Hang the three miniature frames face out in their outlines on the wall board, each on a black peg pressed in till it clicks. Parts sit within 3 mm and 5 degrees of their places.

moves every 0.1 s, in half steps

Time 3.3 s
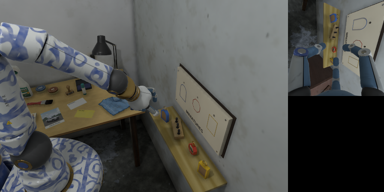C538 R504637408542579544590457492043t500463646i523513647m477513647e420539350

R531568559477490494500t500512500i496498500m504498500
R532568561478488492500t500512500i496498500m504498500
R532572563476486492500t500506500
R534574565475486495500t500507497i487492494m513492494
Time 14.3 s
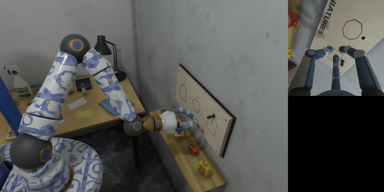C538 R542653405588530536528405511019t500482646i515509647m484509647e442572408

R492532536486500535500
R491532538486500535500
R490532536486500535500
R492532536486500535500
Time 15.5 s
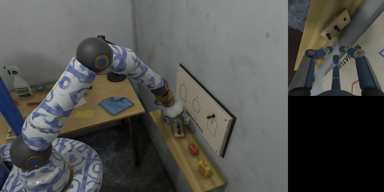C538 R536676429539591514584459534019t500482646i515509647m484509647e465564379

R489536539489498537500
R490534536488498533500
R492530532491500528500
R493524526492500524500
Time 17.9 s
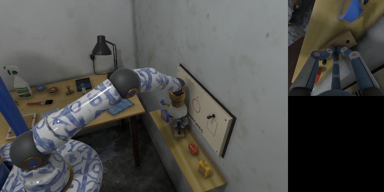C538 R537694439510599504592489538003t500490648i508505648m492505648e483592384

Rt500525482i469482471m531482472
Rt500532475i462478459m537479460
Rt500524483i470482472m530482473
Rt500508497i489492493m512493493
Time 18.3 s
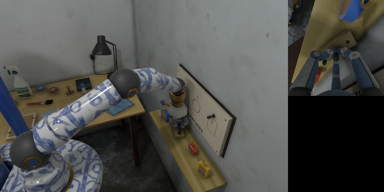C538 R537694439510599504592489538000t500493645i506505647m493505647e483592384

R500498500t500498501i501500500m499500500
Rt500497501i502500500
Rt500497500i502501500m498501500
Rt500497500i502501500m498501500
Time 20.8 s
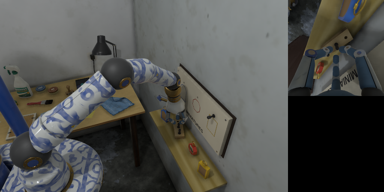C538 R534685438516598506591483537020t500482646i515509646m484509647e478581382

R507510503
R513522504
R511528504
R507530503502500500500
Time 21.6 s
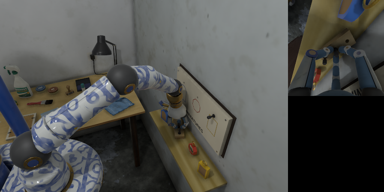C538 R537694439516598507591482537015t500485646i514508647m486508647e481588384

Rt500505500i496498500m505497500
Rt500505500i496497500m505497500
R500500500t500505500i496497500m505497500
Rt500505500i496497500m505497499
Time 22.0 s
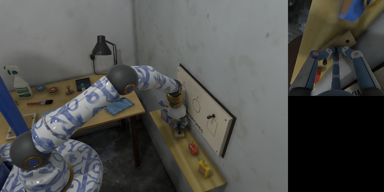C538 R537694439516598507591482537005t500490647i510506647m491505648e481588384

Rt500506497i493496496m508495495
Rt500518489i477487483m523486482
Rt500528479i466480467m535480466
Rt500530476i463479462m537479461
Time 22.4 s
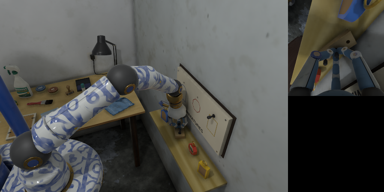C538 R537694439516598507591482537000t500493645i508505646m493504646e481588384

R500498500
R500486500t500528478i463478461
R498474500e498486490
R489466494502500498500t500527479e491470485
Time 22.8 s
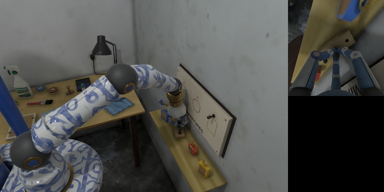C538 R537692439516598507591482537000t500494645i508506646m493504646e481587383

R482462489503500495500e481454483
R486462488508498486500e470442483
R495464487514496477500e466438482
R501464484517496472500e457438486
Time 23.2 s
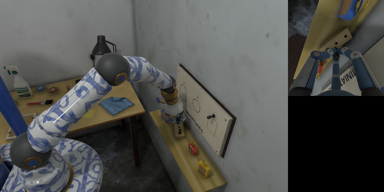C538 R534684437526595514588470537000t500494645i508506646m493504646e475575379

R501462484519498470500e447440498
R501462484518498468500e438446516
R501462484518496468500
R499462484518496468500
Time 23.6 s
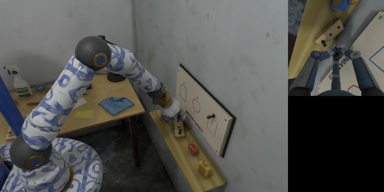C538 R535675433547584528577446533000t500494645i508506646m493504646e461563383

R499460484518498468500
R501458486516500466500
R505458485516502465500i463477460m538480460
R505458485513504463500
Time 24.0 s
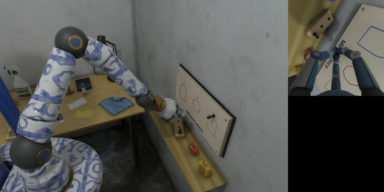C538 R535666430564566539562425525000t500494645i508506646m493504646e443563398

R505460485513504463500
R506462487513504463500
R505464485511506463500
R503466485511506463500
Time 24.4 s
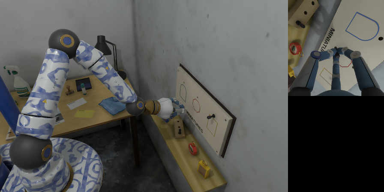C538 R536657427580543542541410514000t500494645i508506646m493504646e434569408

R503466485511506463500
R505466485511508463500
R503466485511508463500t500526480
R504468487510508464500
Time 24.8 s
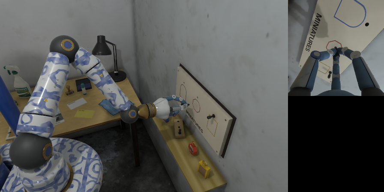C538 R537648424590516541516401504000t500494645i508506646m493504646e430577415

R504470487510510466500
R504476489509508470500
R504482491508506476500
R503488493505506483500
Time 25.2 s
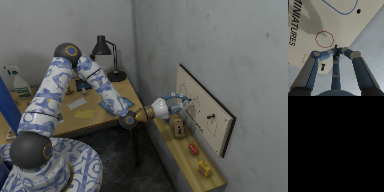C538 R538641421593493536494400497000t500494645i508506646m493504646e429586420

R501492496504504489500
hold
R502500498
R502500498500500498500
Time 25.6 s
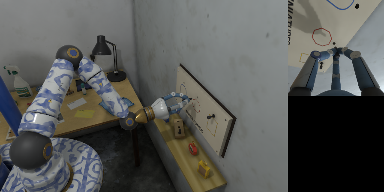C538 R538640421593488534489401496000t500494645i508506646m493504646e429588421

Rt500526481i463477459m538481460
R500500500
R502500502
R511502504502500498500
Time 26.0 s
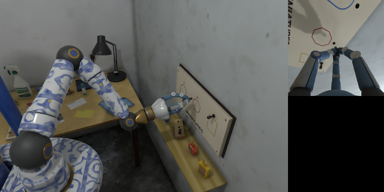C538 R538640421593488534488401496000t500494645i508506646m493504646e429588422

R521506506503500493500
R526506507
R524504508502500498500
R521502506
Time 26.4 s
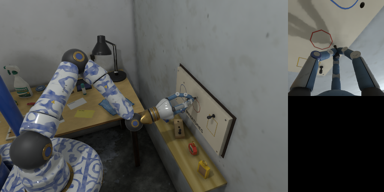C538 R543640422593484534485401494000t500494645i508506646m493504646e433592422

R520500507e507512503
R518500507e506510501
R520500509
R524500510i462477458
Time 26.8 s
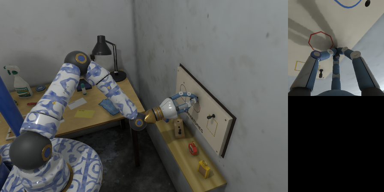C538 R547641423593483534485401494000t500494645i508506646m493504646e435594423

R524500510t500528478i464478462m537478461
hold
hold
R511500506
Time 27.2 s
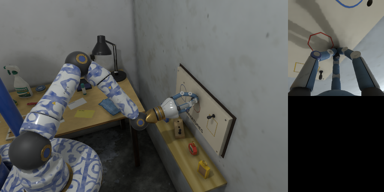C538 R548641424593483534485401494000t500494645i508506646m493505646e436595422

R505500503
R500500502
R498500500
R498500500
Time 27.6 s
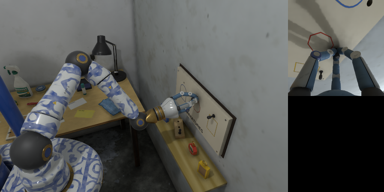C538 R548641424593483534485401494000t500494645i508506646m493504646e436594422

hold
R498500500
hold
Rt500522485i470482474m530482473
R500500500t500508496i489493493m512493493
R502500502t500499500i501500500m499500500
Rt500498500i501501500m499501500
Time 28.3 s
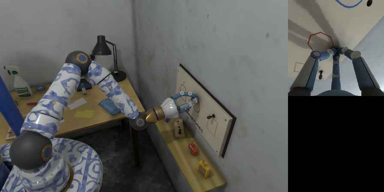C538 R548641424593484534485401494001t500493645i509506647m493505647e436594422

Rt500498500i502501500m498501500
Rt500498500i502501500
R498500500t500493501i505502500m494503500
R489500496t500486501i508504500m489506499
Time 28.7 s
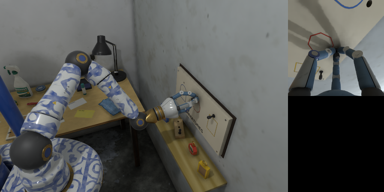C538 R547641424593484534485401494011t500488645i512508647m489507647e436594422

R476500490t500494501i501500500m495502500
R460500483498500500500t500497501i502500500m497501500
R452502482497500505500
R466512490493500516500m501500500e473472495
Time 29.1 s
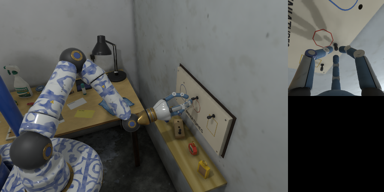C538 R539642421593488535488401496020t500482647i515509647m484509647e431591422

R487524498486498525500e482466489
R497528505485498529500
R497530505483498532500
R497530505482498534500
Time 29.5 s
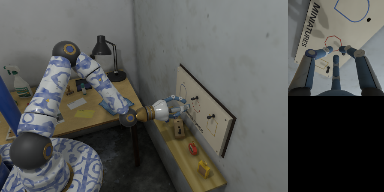C538 R538649422592512536510401508020t500482647i516509647m485509647e429583419

R499530504482498534500
R499530506484498534500
R497530507484498534500
R497530505484498534500
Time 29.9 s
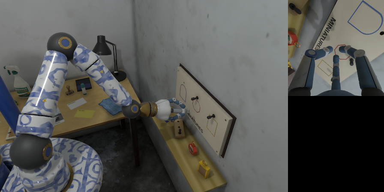C538 R537656423585539534534408521020t500482647i516509647m485509647e430572412

R499530504484498534500
R499530506484496534500
R499532506484496534500
R499532504484496535500
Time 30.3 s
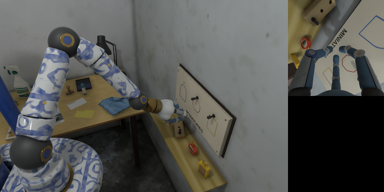C538 R536664424572562530554422532020t500482647i516509647m485509647e437565403

R499532506484496535500
R499532506484496534500
R497532505484494534500
R499530506484494535500
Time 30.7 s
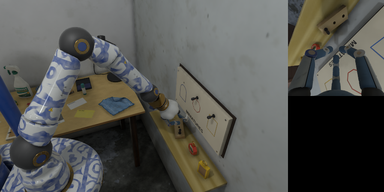C538 R536672426553582523569443543020t500482647i516509647m485509647e451561389

R501530506486496535500
R499530506486496533500e589530431
R498532509486494535500e578542449
R499532508488494535500e568552469
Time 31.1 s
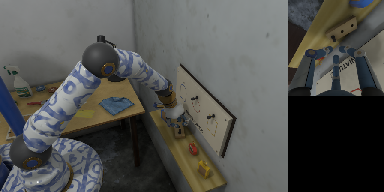C538 R536678427531594514579467551020t500482647i516509647m485509647e470566375

R498532509490494532500
R495528507491496528500
R497522505492496522500
R499516504493496516500
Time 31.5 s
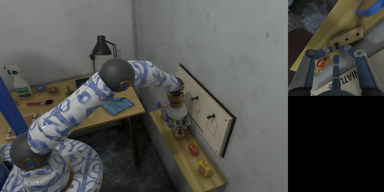C538 R535684428512599507582486555020t500482647i516509647m485509647e479577373

R498510502496498509500
R498504502499500504500
R500502500
hold
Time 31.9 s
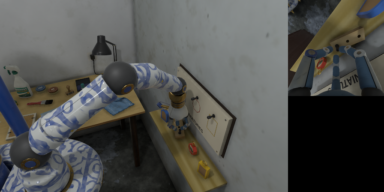C538 R535685428509599506582489556020t500482647i516509647m485509647e481580374

hold
R507510503498500500500
R515522505
R515530503
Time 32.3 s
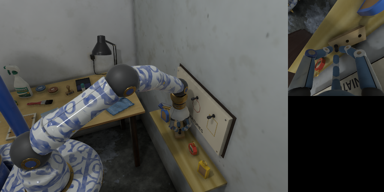C538 R537688429508600505582490556020t500482647i516509647m485509647e482583375

R511530502
R504528501
R500524500t500503500i497499500m502498500
R500514498t500505500i495498500m504497500
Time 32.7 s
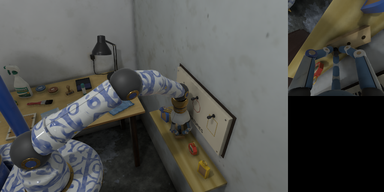C538 R538694429508600505582490556017t500483647i514508647m486508647e484588377

R500506500t500505500i495497500
Rt500505500i495497500m504497500
Rt500505500i495497500m504498500
Rt500505500i495497500m505498500
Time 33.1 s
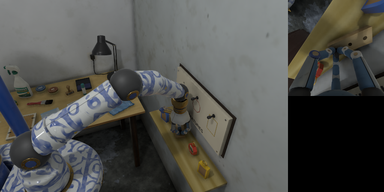C538 R538695429509599505582490556005t500490647i509506647m490506647e484588377

Rt500505500i499499499m505498500
Rt500502500i498498499m501499500
Rt500512493i482489488m516490489
Rt500523483i468481473m529482474
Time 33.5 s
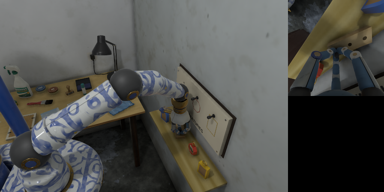C538 R538695429509599505582490556001t500493646i508505647m492504647e484588377

Rt500527479i465480467m533481468
Rt500524482i467481469m532482470
Rt500518488i474484479m526486479
Rt500506497i490494494m510494494
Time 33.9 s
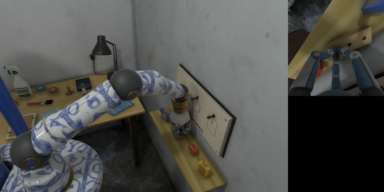C538 R538695429509599505582490556000t500494645i508505647m492504647e484588377

R500498500t500499500i501500500m499500500
Rt500498500
Rt500498500i502501500m498501500
Rt500498500i502501500
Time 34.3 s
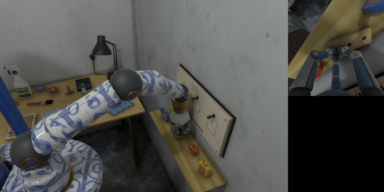C538 R538694429509599505582490556005t500491646i510506647m490505647e484588377

Rt500494500i505503499m495503499
Rt500488500i509505499m491506499
R500498498t500489501m492505500
R498488498
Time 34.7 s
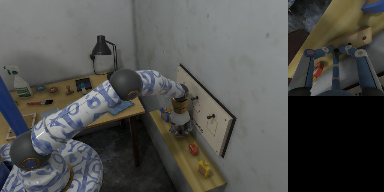C538 R538694429509599505582490556024t500480646i517510646m482510646e484588377

R493476497t500499500i501500500m499501500
R491466498500502500500t500507497i491494496m509495496
R491462498500508500500t500502500i499499500m502499500
R493472497500514500500t500504499i495497498m506497498
